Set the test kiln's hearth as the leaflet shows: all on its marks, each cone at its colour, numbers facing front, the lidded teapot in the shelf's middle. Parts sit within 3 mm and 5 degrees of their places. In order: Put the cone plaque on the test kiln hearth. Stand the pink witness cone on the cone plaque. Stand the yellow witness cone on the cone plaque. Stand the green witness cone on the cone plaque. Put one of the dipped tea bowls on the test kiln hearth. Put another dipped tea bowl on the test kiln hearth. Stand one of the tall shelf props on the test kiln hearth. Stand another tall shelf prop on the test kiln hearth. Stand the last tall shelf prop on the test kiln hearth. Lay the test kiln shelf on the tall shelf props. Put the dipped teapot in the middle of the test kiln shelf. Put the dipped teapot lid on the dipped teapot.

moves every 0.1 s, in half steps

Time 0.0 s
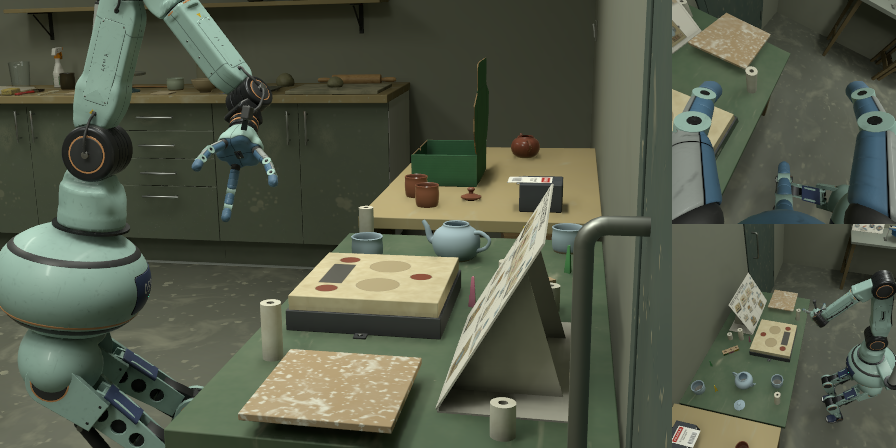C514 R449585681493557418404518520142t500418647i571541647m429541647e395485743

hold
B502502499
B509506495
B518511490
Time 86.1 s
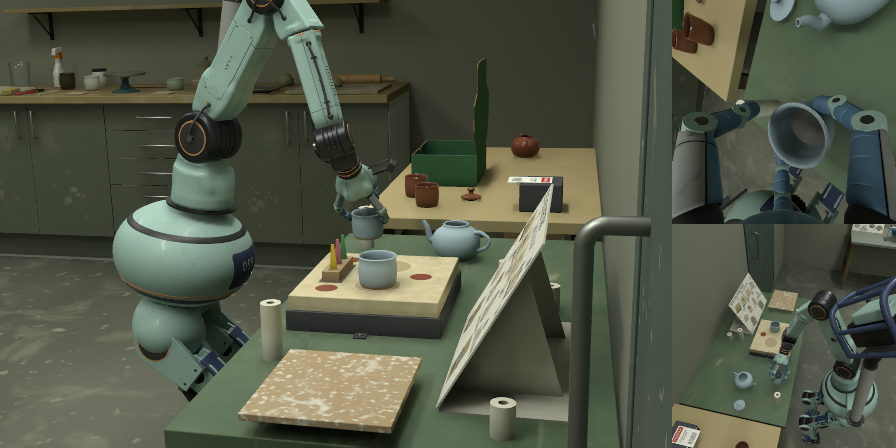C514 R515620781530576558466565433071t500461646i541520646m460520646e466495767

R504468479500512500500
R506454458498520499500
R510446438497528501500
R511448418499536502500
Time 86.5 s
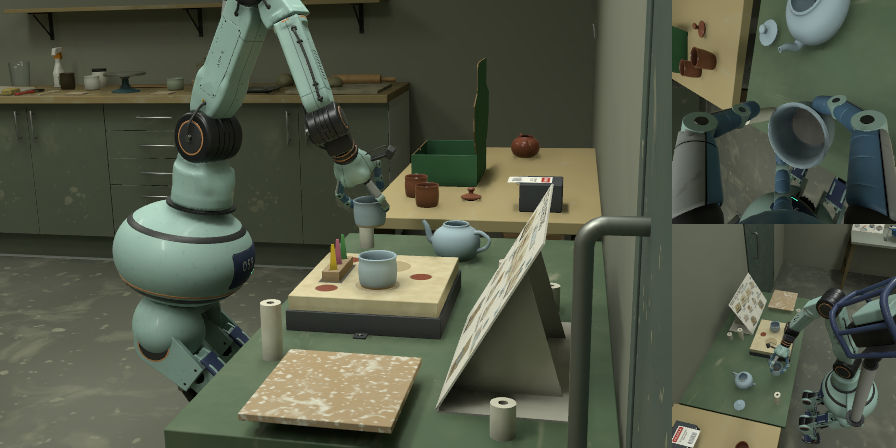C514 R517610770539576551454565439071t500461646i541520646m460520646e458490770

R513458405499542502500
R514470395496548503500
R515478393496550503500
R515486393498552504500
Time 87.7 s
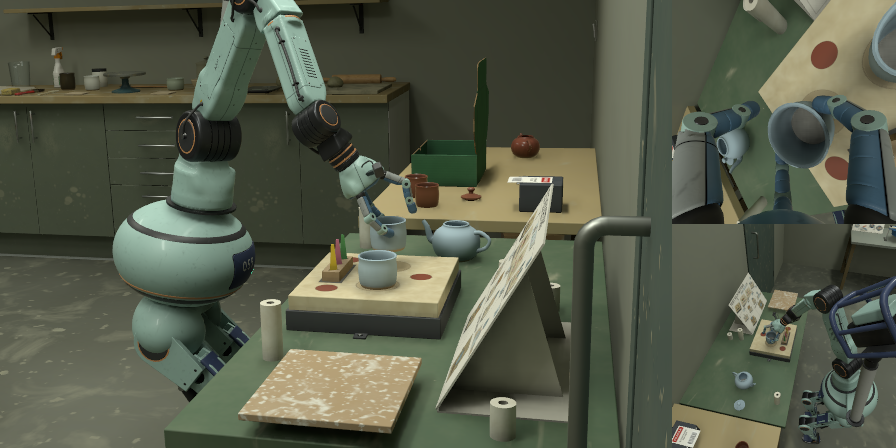C514 R527610707561580499420561502071t500461646i541520646m460520646e458494757

R504528479499510502500
R503520490497506501500
R501512494
R498506499500502500500
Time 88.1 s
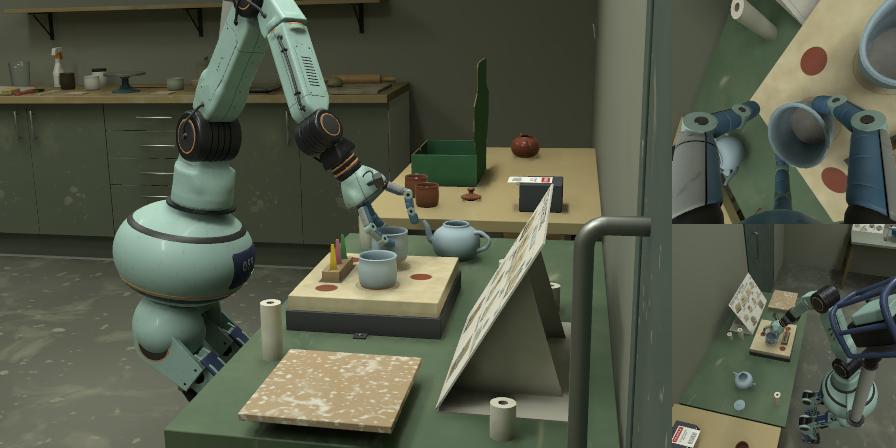C514 R527614705560580496420560504071t500461646i541520646m460520646e461496754

R500502500
hold
hold
hold
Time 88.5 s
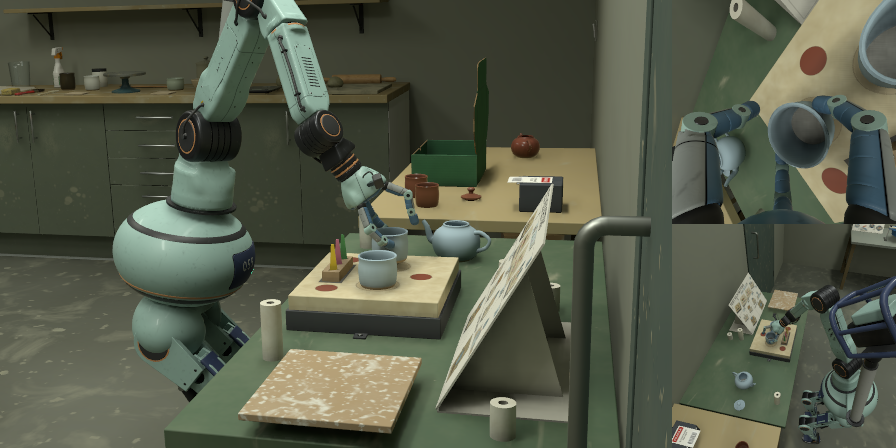C514 R528614705560580496420560505071t500461646i541520646m460520646e461496754

hold
hold
hold
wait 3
R500502500
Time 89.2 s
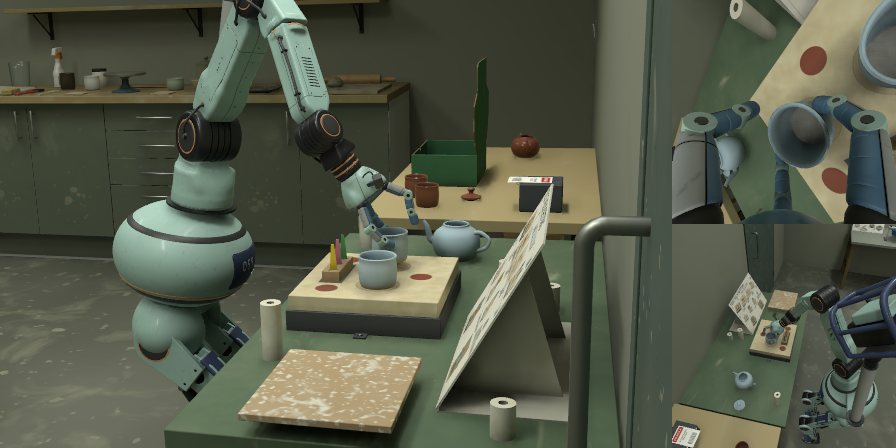C514 R528614705560580496420560505070t500461646i541520646m460520646e461496754

R500506500
R500510500
R500512500501500503500
R500510500
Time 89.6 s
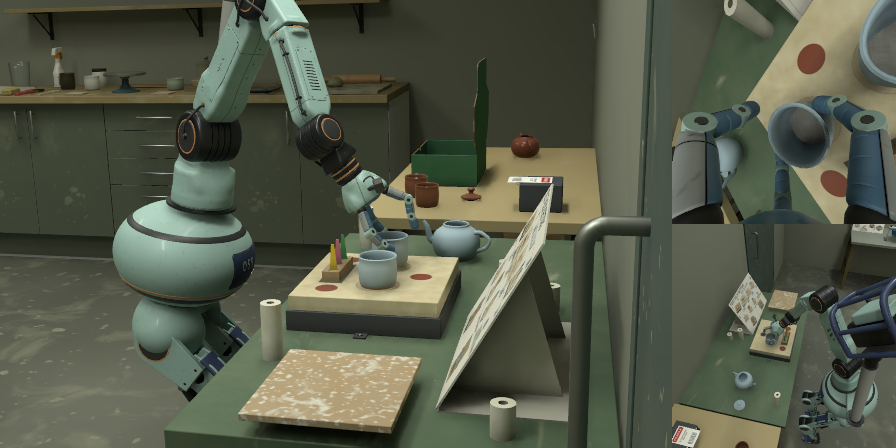C514 R528617705559581496420559505071t500461646i541520646m460520646e462497753

R500510500
R500508500
R500504500
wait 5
Rt500499500i491499499m508499499
Rt500492501i498502500m501503500
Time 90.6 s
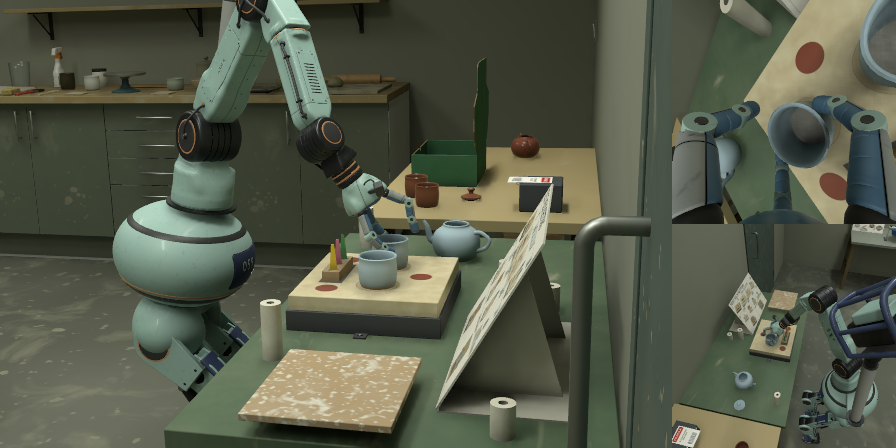C514 R528618705559581496420559505071t500461646i541520646m460520646e463498752

Rt500485501i506507501m494507501
Rt500484500i508508500m491508500
Rt500490500i508508500m491508500
Ri505503500m495504500
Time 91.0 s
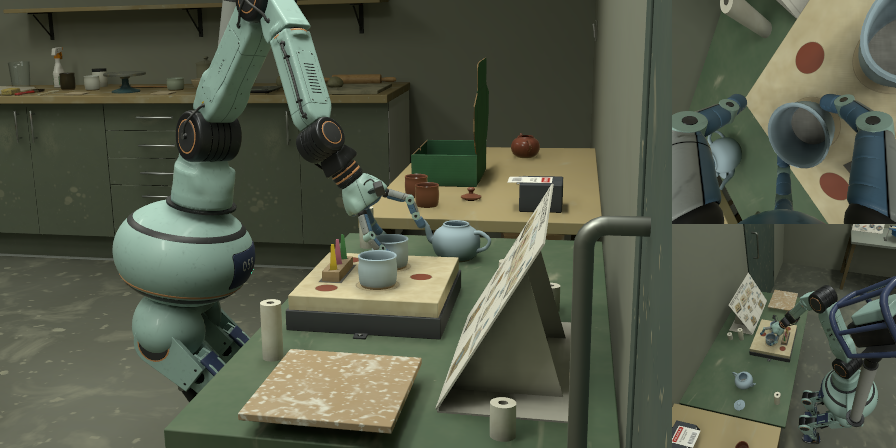C514 R528618705559581496420559505092t500445646i547526647m454526647e463498752

Ri502501500m498501500
hold
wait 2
R495492502
R486480502
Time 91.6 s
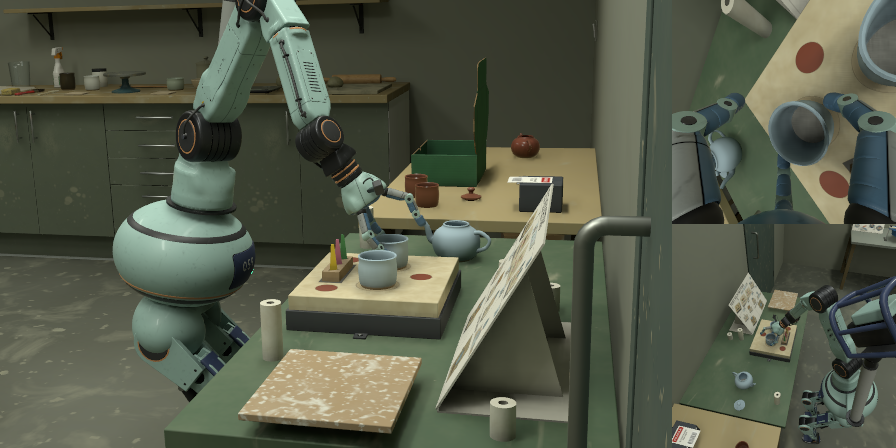C514 R527617705559581496420559505098t500443647i550528647m450528647e462498753

R473460500
R461444498499504497500
R445436489499512497500
R432438476501520498500
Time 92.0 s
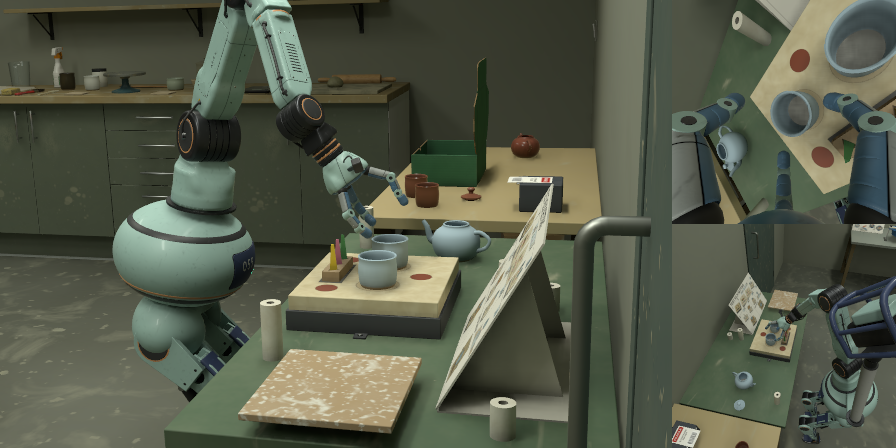C514 R519606704560580493421560508098t500443647i550528647m450528647e454491760

R419450456503532495500
R410466440505542494500
R407482427508548493500
R409494419509550491500
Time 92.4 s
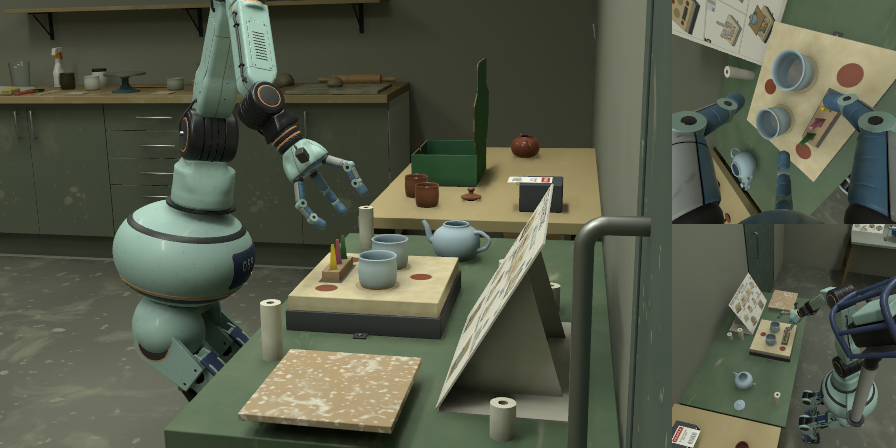C514 R500598691560577479430563533098t500443647i550528647m450528647e446488764

R410504413510552489500
R412508409511552488500
R414516406509552487500
R418522406509550487500
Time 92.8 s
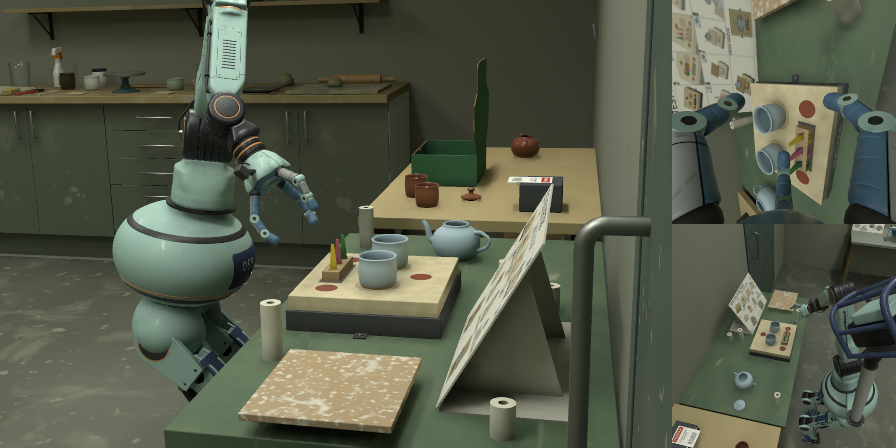C514 R478600668555574461458565564098t500443647i550528647m450528647e443490755

R424528404509546487500
R428534404507542486500
R436542406506536488500
R451548416506528489500
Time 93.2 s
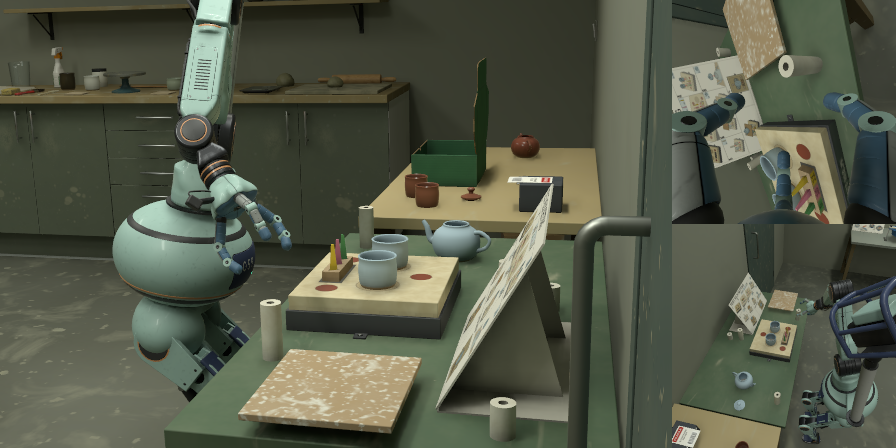C514 R465607650550572452482563575098t500443647i550528647m450528647e439497739

R469548430505520491500
R483544446503514495500
R495534466502508496500
R501524480
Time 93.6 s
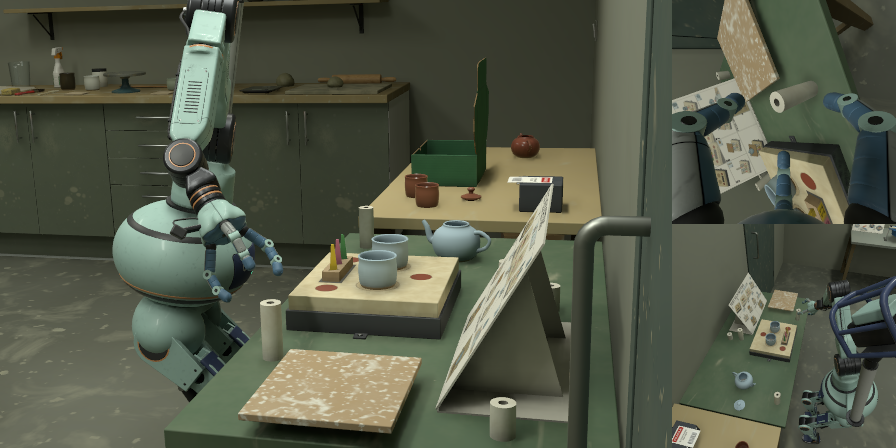C514 R460616637548571449494561579098t500443647i550528647m450528647e437505727

R502512492
hold
hold
R505506496t500507500i495497500m505497500
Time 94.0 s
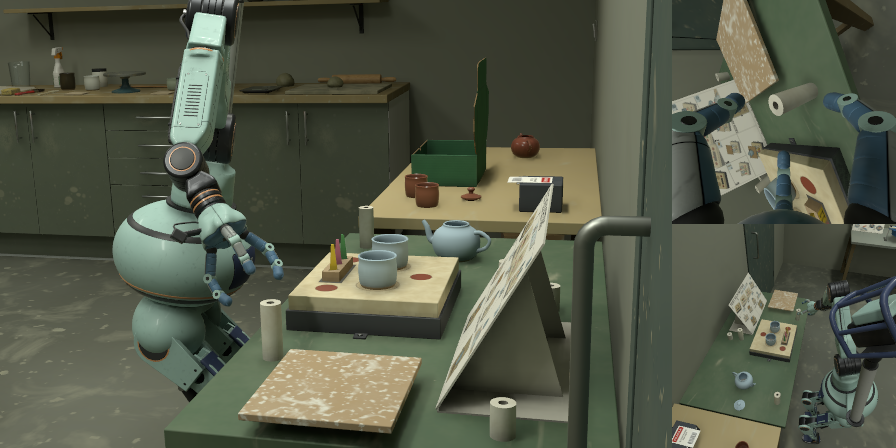C514 R461617637548571449494561579098t500443647i550528647m450528647e438507726

R508516489t500513500i490494500m510494500
R512526481t500511500i490494500m510494500
R516532477t500511500i490494500m510494500
R519534476t500506500
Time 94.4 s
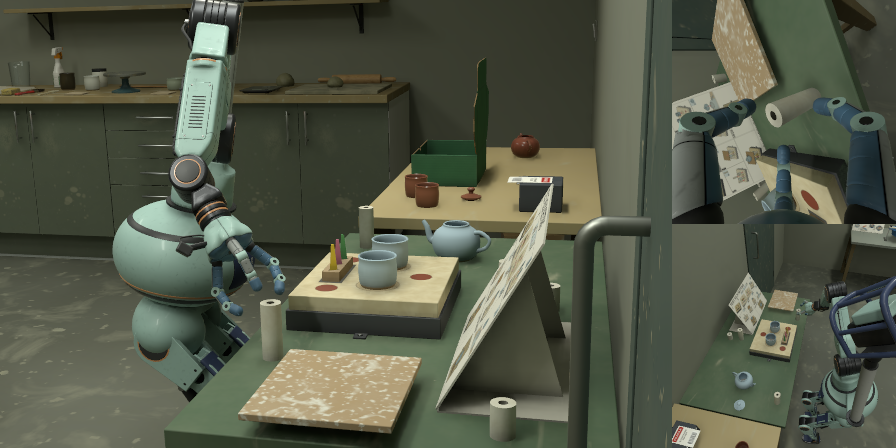C514 R464623633548571449494561579071t500458647i538522647m462522647e439511722

R520534479t500507498i490495498m510495498
R519530481t500504500i496498500m504498500
R515522483500502500500t500507499i492496498m508496498
R511518488t500516496i481489494m519489494
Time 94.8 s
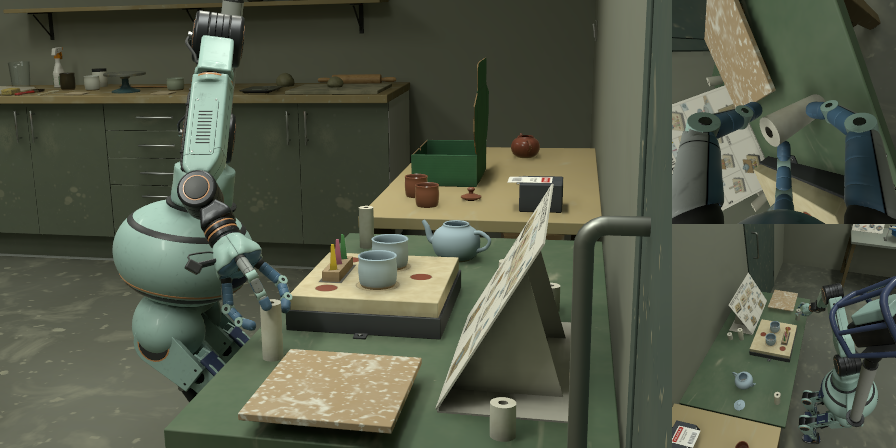C514 R468629629548571449494561579053t500465646i530517645m470517645e441517717

R507512490500500500500t500504499i494496499m506497499
R505508494t500495502i506503502m494503502
R505506496t500490503i511507504m490506504
Rt500494502i508505502m493505502
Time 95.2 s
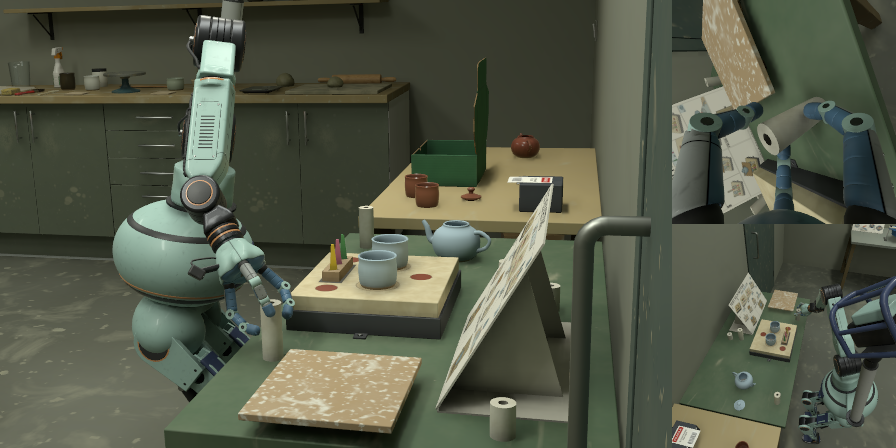C514 R469631627548571449494561579053t500465646i530517646m470517646e441519715

Rt500498500i503502500m498502500
R500500500
Ri499500500
Rt500506500i495497500m505497500
Rt500512500i490494500m510494500
Rt500512500i490494500m510494500
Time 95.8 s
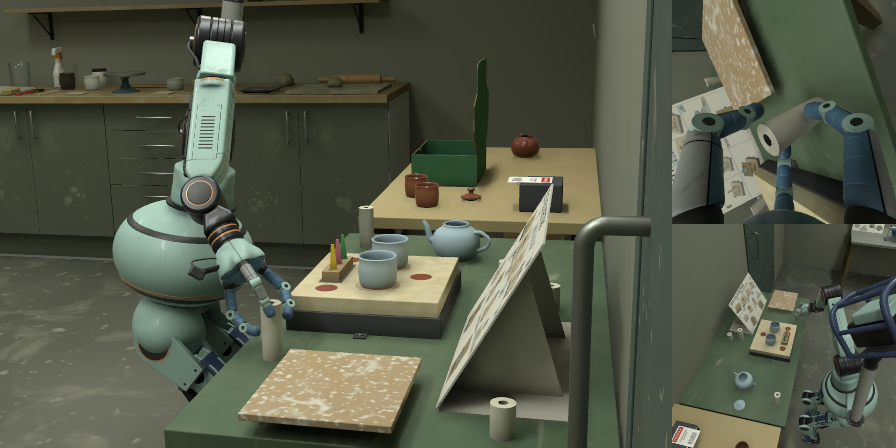C514 R469631627548571449494561579049t500468647i528516646m472517646e442519715

Rt500512500i490494500m510494500
Rt500506500i499500500m502498500
Rt500503498i493497497m507496497
Rt500507495i486493493m514492493
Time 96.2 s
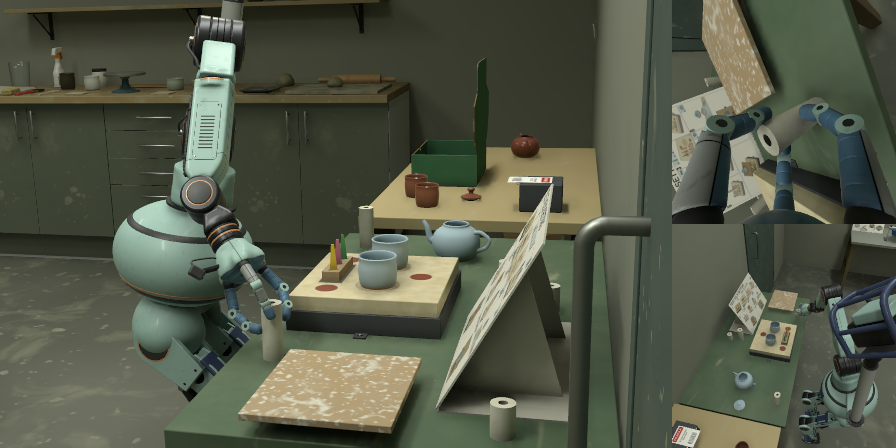C514 R469631627548571449494561579038t500476647i525514647m476514647e441519715

Rt500510495i482491492m518490491
Rt500505498i488495495m513494494
R500494500t500503499i489497496
R500488500i489498496m513496495
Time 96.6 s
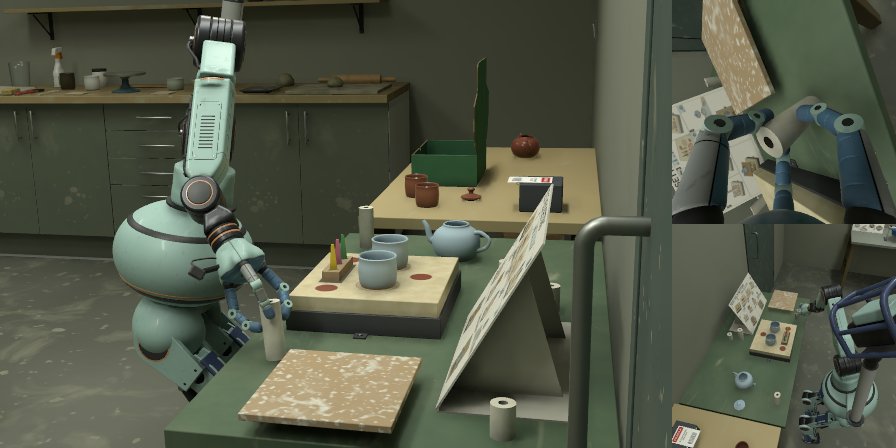C514 R469631627548571449494561579033t500478645i523511646m477512646e441519716

R500474500
R500464500
R500454500i488498496m513496495
R500452500t500504498i486497495m515495494
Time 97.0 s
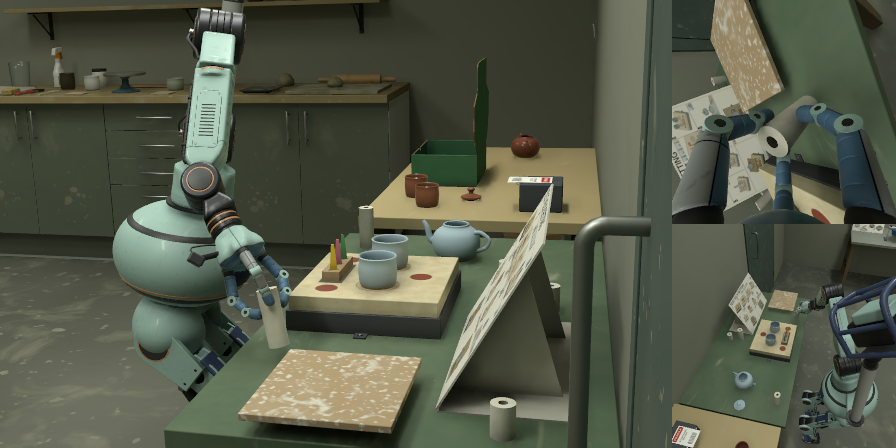C514 R469624627548571449494561579032t500479645i522511646m477512646e441515719

R500460500t500506498i485497494m516494493
R500472500i484496494m517494493
R500486500
Ri484496493
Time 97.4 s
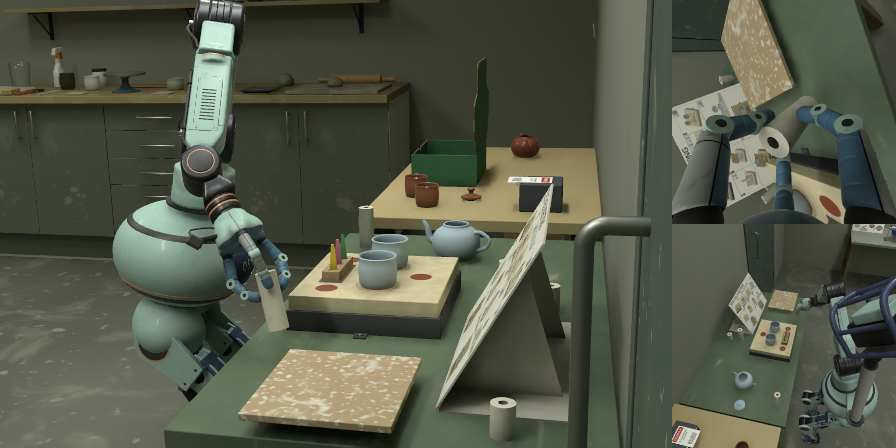C514 R469618627548571449494561579031t500480644i522512646m477512646e441511722

Ri483496493m518494492
hold
R502496501t500504498
R505478503500496500500i483496493
R512458506502490501500
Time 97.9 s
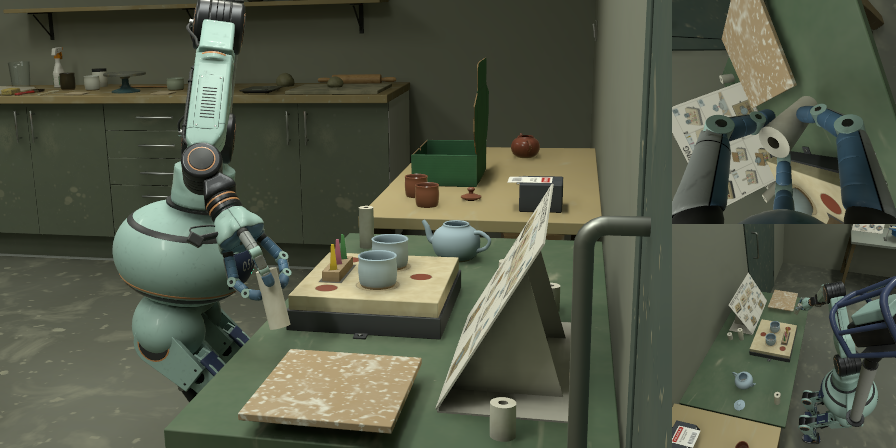C514 R469615627549571449493561579031t500480644i522512646m478513646e441511723

R523436516504482502500
R537420528503474504500t500503499
R556420545503466506500
R572430557504460509500
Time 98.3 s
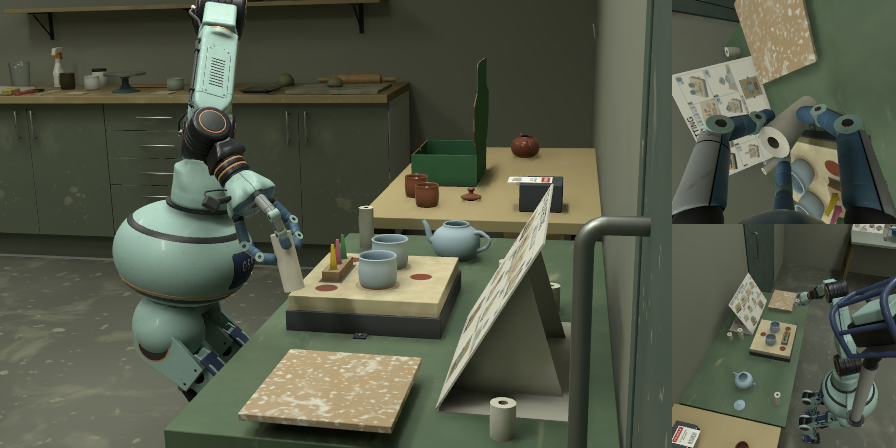C514 R478600634555574460477559577031t500480644i522512646m478513645e442504730

R583446566504456509500m519495492
R591460572504452509500i482497493
R595474574503450511500
R596484575502448510500t500503499
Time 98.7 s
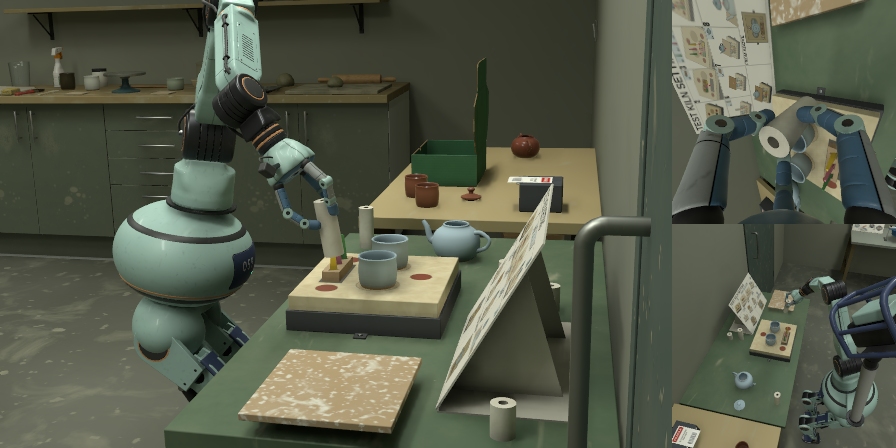C514 R497591650559579482447554566031t500480644i522512646m478513645e447500737

R597496578502448510500m518495492
R596504575502450510500
R596516575500452509500i482496492
R593526573498454508500t500502499m519495492
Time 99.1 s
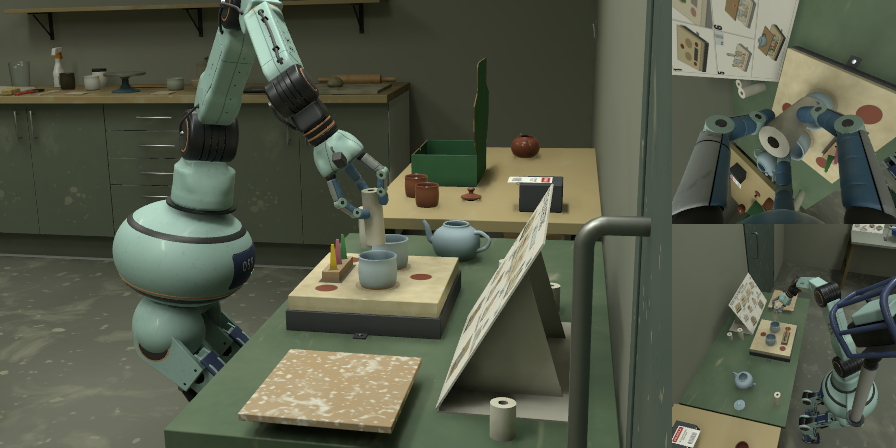C514 R518592667555584503423549541031t500480645i522513646m478513645e455502739

R588534568499458506500
R579542561499464506500
R560546549498472504500
R544546536498480504500
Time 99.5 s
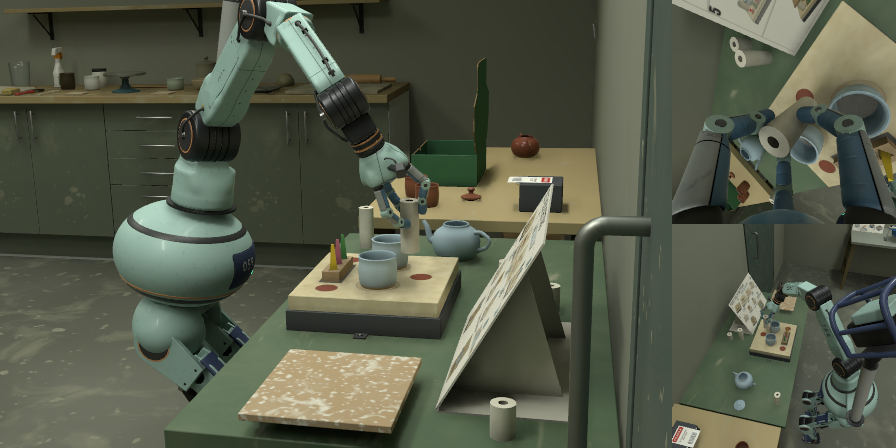C514 R534601681548586516412545517031t500480645i522512646m478513645e465508738

R528542524499486502500
R516534513500490500500m520496492
R506524505498494499500t500502500i481497492
R504516502
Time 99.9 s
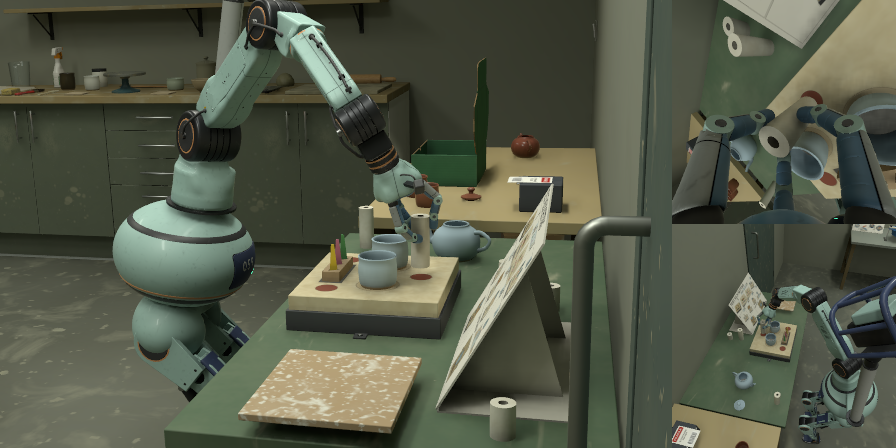C514 R539609685545587520411544509032t500480645i522513646m478513645e469512737

Rt500501500
R500500500i481496492
hold
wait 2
R500502500
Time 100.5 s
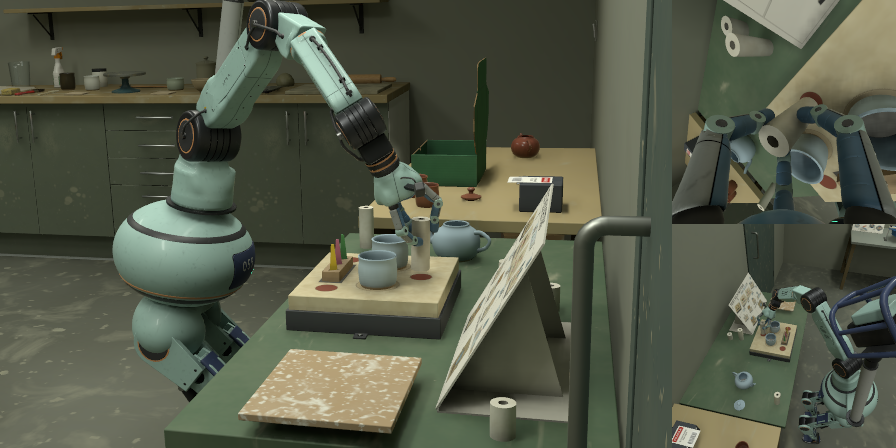C514 R539610685546587519411545509032t500479645i522513646m478513645e469512737

R498506499498500499500
R497510501497500496500
R497510501
R498512499m521496491
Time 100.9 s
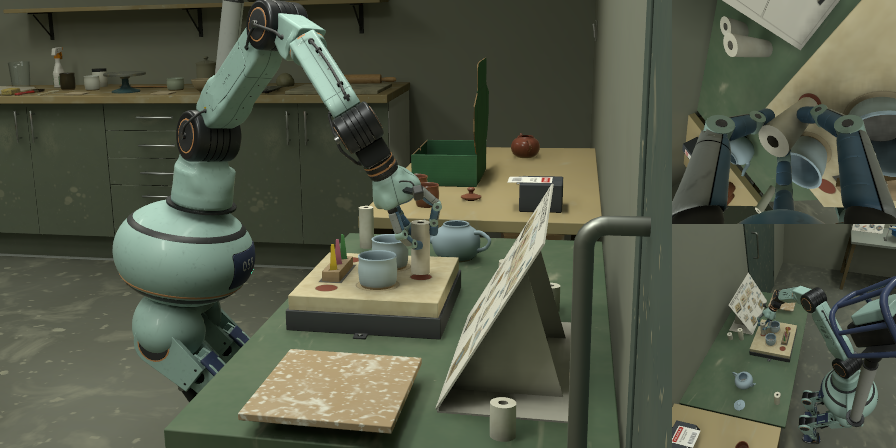C514 R539611685547586518412546509032t500479645i522513646m478513645e469512736

R500510500498500499500
R500508500m520496492
Rm520497492
R500502500
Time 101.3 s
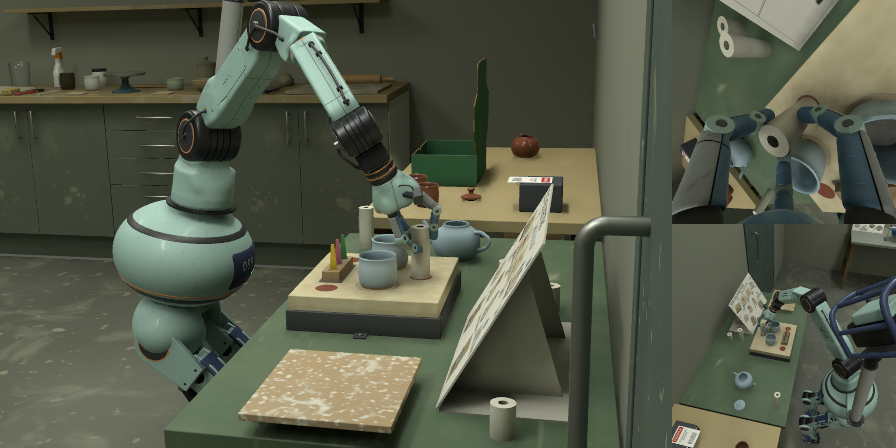C514 R539614685547586518412547508032t500479645i522513646m478513645e469513736

hold
hold
hold
Rt500501500i490498497m510498497
Rt500499500i499500500m500499500
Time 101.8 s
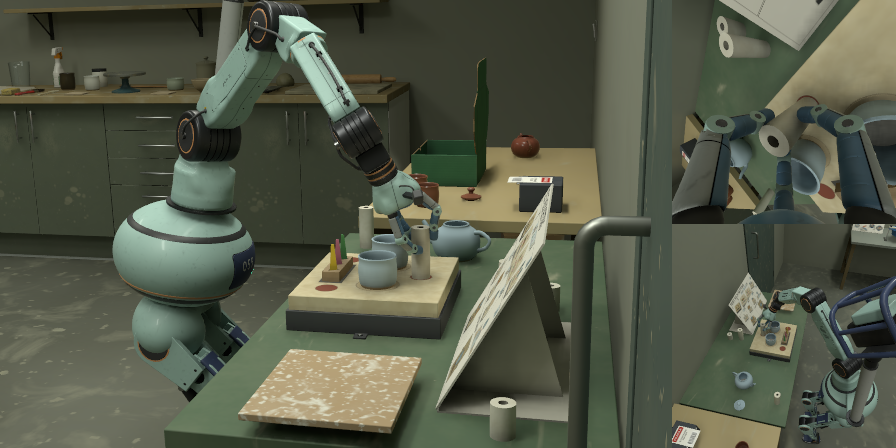C514 R539614685547586518412547508032t500479645i522513646m478513646e469513736

Rt500498500i502501500m498501500
Rt500496500i503502500m497502500
Rt500488501i509506500m491506500
Rt500486501i511507500m490506500
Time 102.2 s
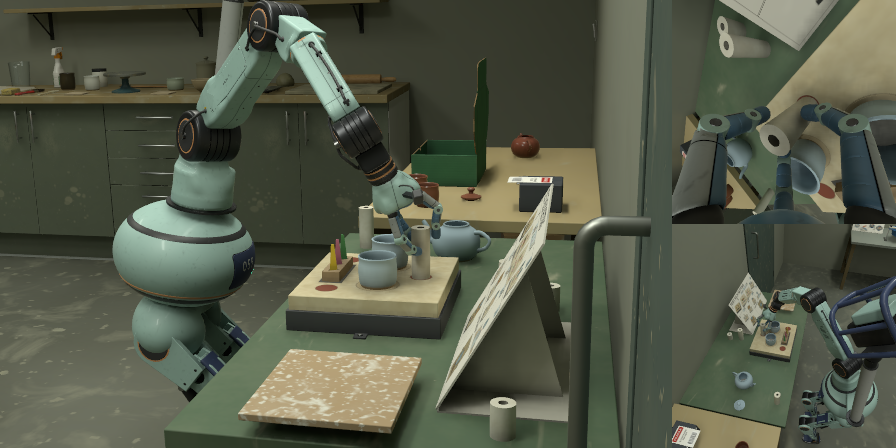C514 R539614685547586518412547508047t500471646i528517646m472517646e469513736

Ri507504500m494504500
hold
Rt500498500
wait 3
R496492500t500498500i501500500m499500500
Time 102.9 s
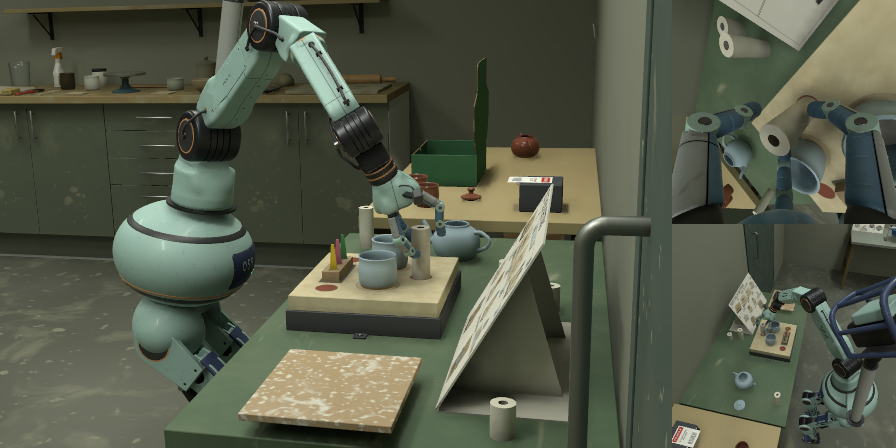C514 R539614685547586518412547508060t500463646i533519646m468519646e469513736

R490480497
R483462493t500499500
R480448492497498501500
R484442496493492505500
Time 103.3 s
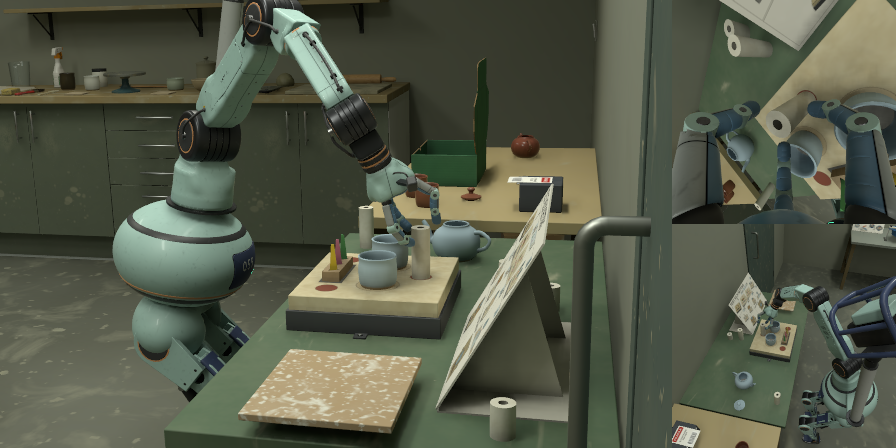C514 R536608684547586517412547508061t500461646i534519646m467519646e466509738

R497442505486486511500
R520456513477478518500
R539474520470470523500
R552490522465466524500
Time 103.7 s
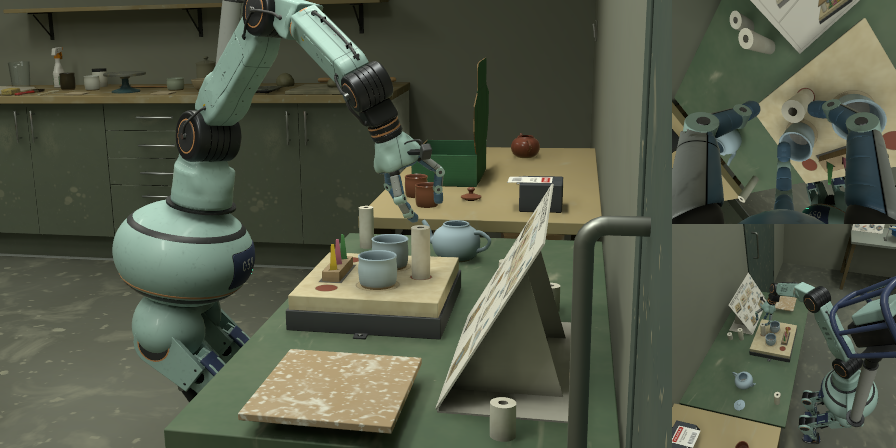C514 R538597686535593509408536486061t500461646i534519646m467519646e468505745

R555502524462466525500
R555510524462466525500
R553512523460466524500
R552516521460466524500
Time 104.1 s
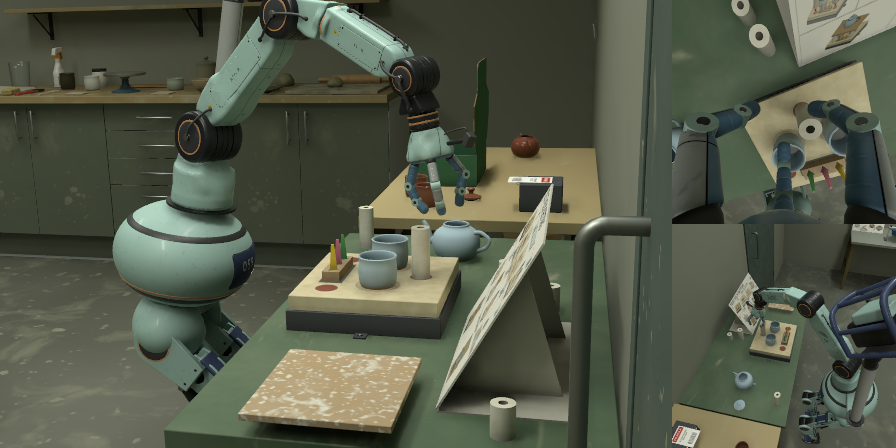C514 R550598690517598488411510455061t500461646i534519646m467519646e476507751

R551518520458466523500
R549522519459466522500
R549524519459464519500
R551528515459462519500
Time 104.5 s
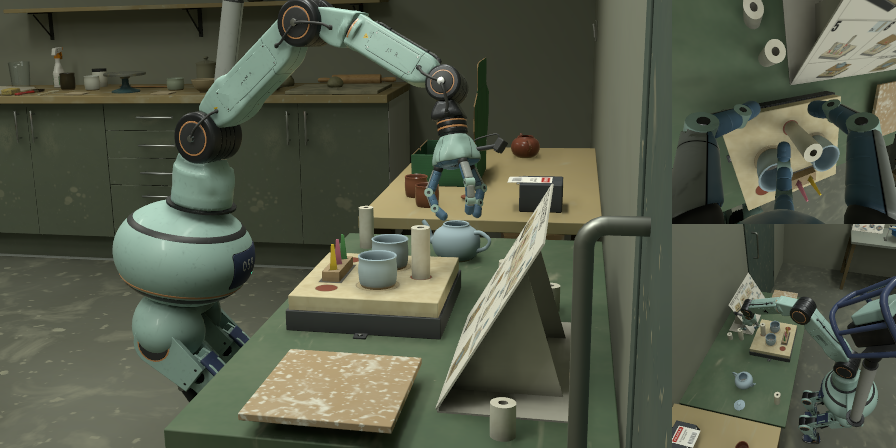C514 R561603694508592461427479435062t500461646i534519646m467519646e485512758

R550532512461464518500
R549540510462464516500
R548548507465464516500
R540550501470468514500
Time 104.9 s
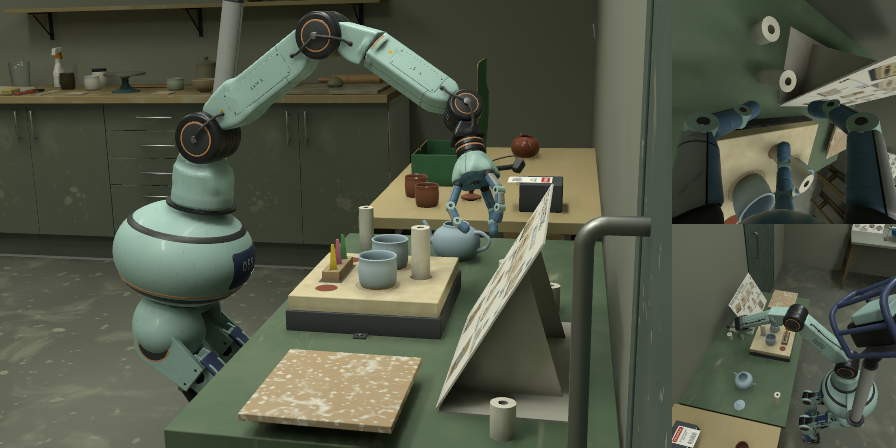C514 R572611696511579439451451428062t500461646i534519646m467519646e494519762

R531548496477474510500
R519536494485482508500
R509524496491490504500
R504512497
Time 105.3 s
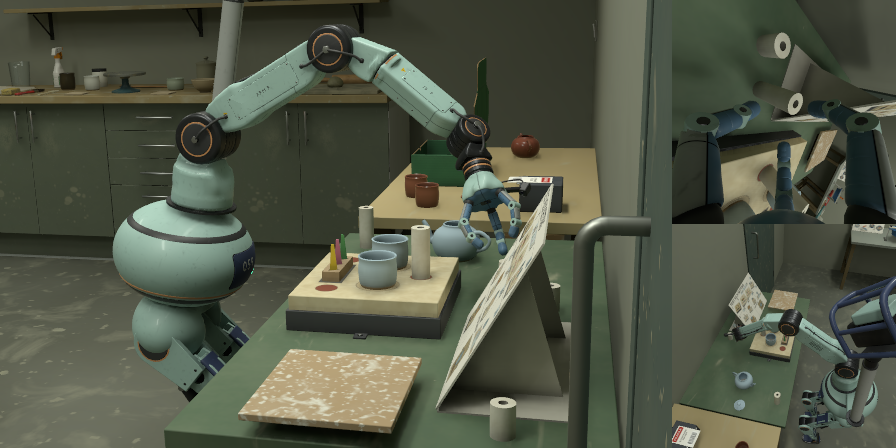C514 R577618695515572432465439429062t500461646i534519646m467519646e498526762

hold
hold
hold
R503506490500498500500t500502500i497499500m502499500
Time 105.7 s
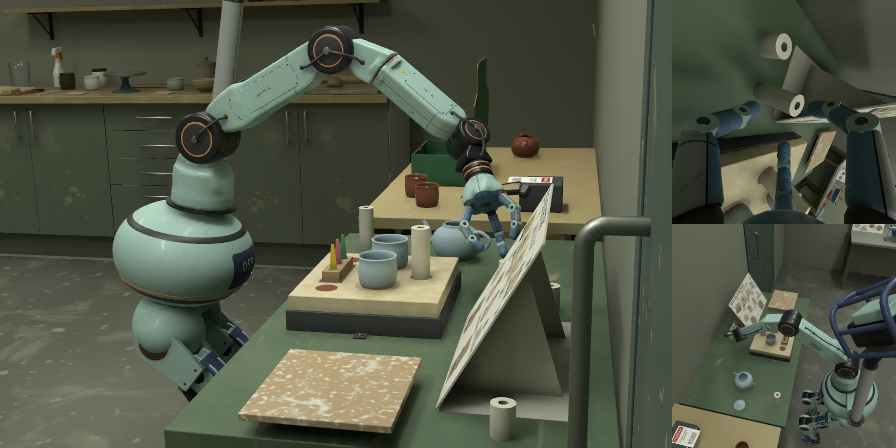C514 R577619694516571432465439429061t500461646i534519646m467519646e498526762

R507514481t500509498i489494498m510494498
R509526473t500503500i496498500m504498500
R511532470498500499500t500499501i501501501m499501501
R510532467t500496501
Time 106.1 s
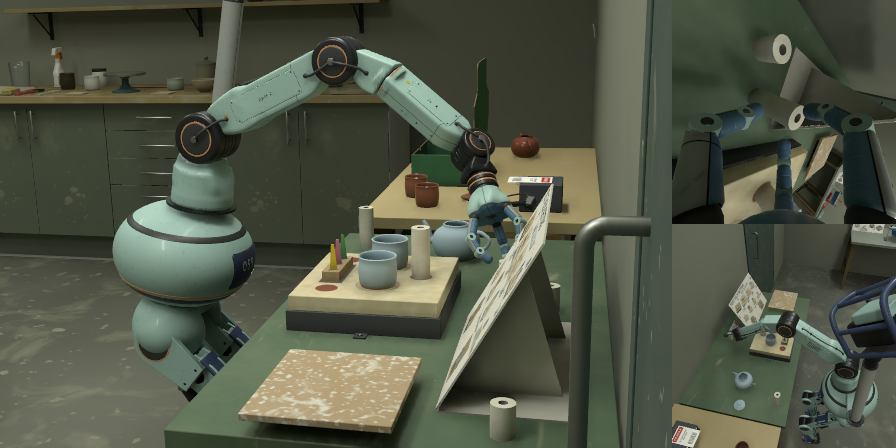C514 R579625688516571431466439429054t500464647i530517646m470517646e501532759

R508530468
R506524476
R505518482i501500500
R502512488m499500500
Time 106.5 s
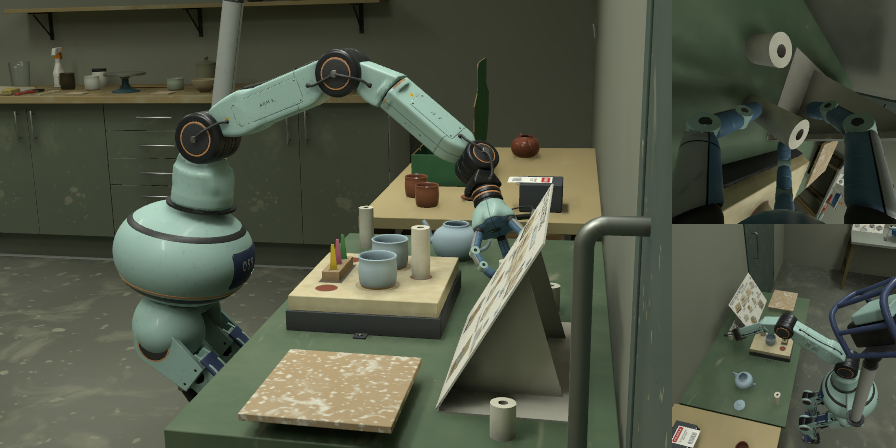C514 R580630683516571431465439429057t500463646i532518647m469518647e502538756

R502508492
hold
hold
hold
Rt500512500i489494500m510494500
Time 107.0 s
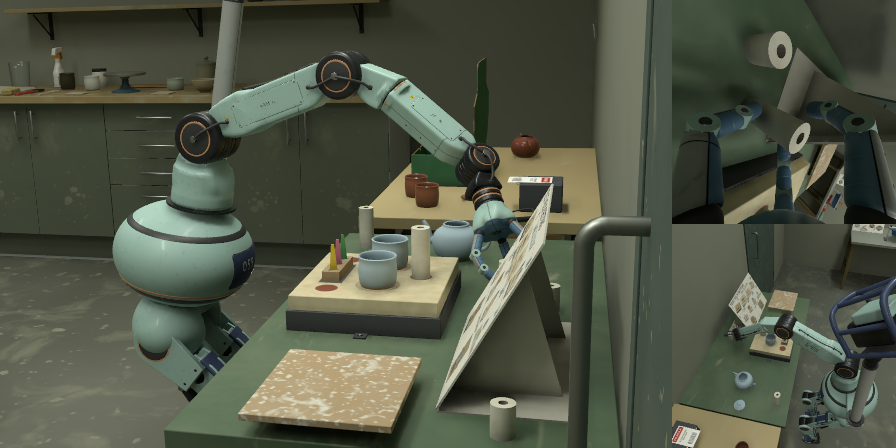C514 R581630683516571431465439429058t500463646i532518647m468518647e503539755

hold
Rt500512500i489494500m511494500
Rt500503500i490494500m511494500
Rt500503499i496498498m505497498
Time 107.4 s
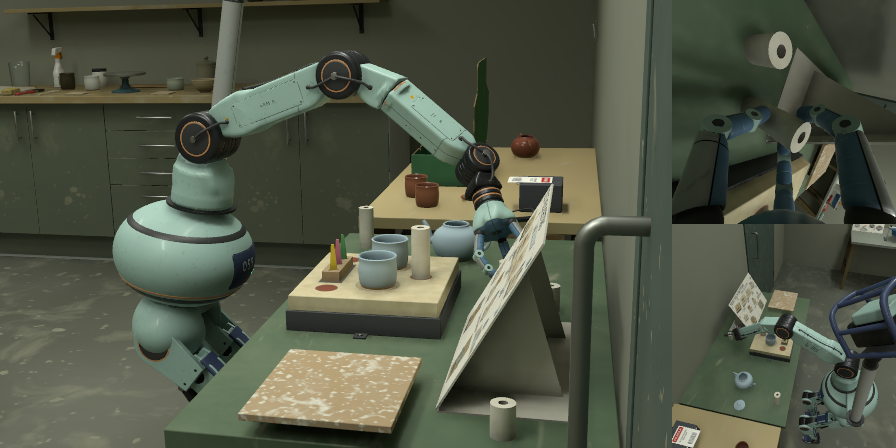C514 R581630683516571431465439429037t500473647i522512648m477514648e503539755

Rt500507497i491495495m509494495
Rt500512495i487494492m514492492
Rt500509496i490496495m511493494
R500496500i492497496
